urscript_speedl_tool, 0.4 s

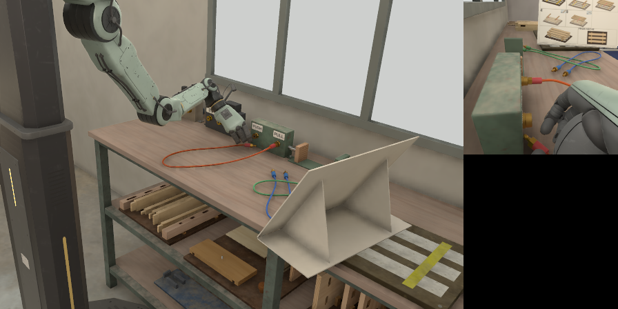R 94 667 1661, 49 85 18, 35 0 -94, 13, tips 22 34 128, 24 79 131, 8 52 90, -13 48 80. Base. Camera 694, 2 40 91, 100 -5 0

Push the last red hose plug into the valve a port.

speedl(in_tool([-0.011, 0.011, 0.023, -0.18, 0.00, 0.30]), a=5)
rq_move(227)
set_thumb([0.000, 0.000, 0.000])
set_index([0.000, 0.000, 0.000])
set_middle([0.000, 0.000, 0.000])
set_ring([0.000, 0.000, 0.000])
set_base([0.000, 0.000, 0.000])
